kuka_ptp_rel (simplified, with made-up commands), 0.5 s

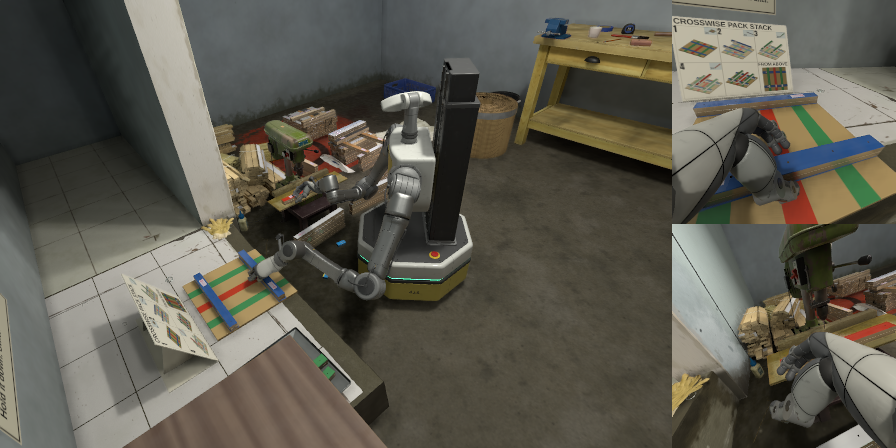R joints 22 16 -46 117 -31 -103 131, 599 -127 113, 73 26 -64, 31 -95 -3, 40, tips 14 23 134, 26 78 136, 7 79 135, -11 43 72. L joints 15 41 -24 106 10 -61 97, 680 343 35, 42 -42 -80, -71 -70 -1, 50, tips 13 -17 134, 25 -84 135, 7 -84 136, -11 -44 71. Torso joints 136. Base. Camera 170 1428 1159, 12 -78 -61, -99 -10 -5

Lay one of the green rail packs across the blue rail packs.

R: GRIP(40.3)
L: PTP_REL {A1 -0.58, A2 2.10, A3 3.78, A4 6.15, A5 2.72, A6 -4.16, A7 0.96}
L: GRIP(50.4)
